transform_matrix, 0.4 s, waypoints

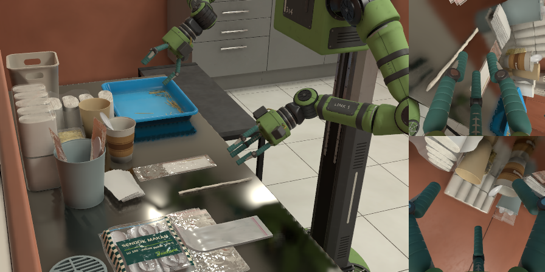R 502 -183 206, 76 5 -65, -62 37 -70, 102. L 382 188 95, 85 -3 -52, 52 1 85, 33. Camera 924 1292 772, -34 -82 -46, -93 37 3
right matrix: -0.200 -0.616 0.762 0.502 -0.929 0.367 0.053 -0.183 -0.313 -0.697 -0.646 0.206; gripper: 0.102
left matrix: 0.021 0.522 0.853 0.382 0.999 0.011 -0.031 0.188 -0.025 0.853 -0.521 0.095; gripper: 0.033

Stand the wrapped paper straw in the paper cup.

right matrix: -0.200 -0.616 0.762 0.502 -0.928 0.368 0.053 -0.184 -0.313 -0.696 -0.646 0.206
left matrix: -0.004 0.603 0.798 0.362 1.000 0.002 0.003 0.180 0.001 0.798 -0.603 0.075; gripper: 0.030
